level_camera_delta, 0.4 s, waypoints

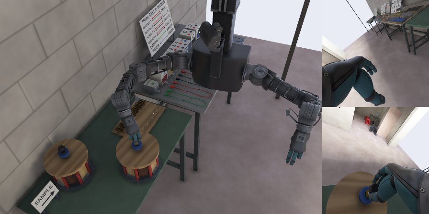R -202 1170 952, 0 100 5, 40 5 -91, 29, tips 15 27 126, 23 71 125, 3 71 124, -10 40 66. L 538 1151 794, 3 100 2, 43 -3 90, 71, tips 15 -4 124, 24 -90 125, 6 -89 125, -10 -41 66. Base. Camera 1434, -4 71 70, 100 6 0

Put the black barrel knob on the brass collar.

R500510501501500500485t500522494i499489497m500490496r500500500 L500500500500500500499t500500500i500500500m499500500r500500499 B500500500
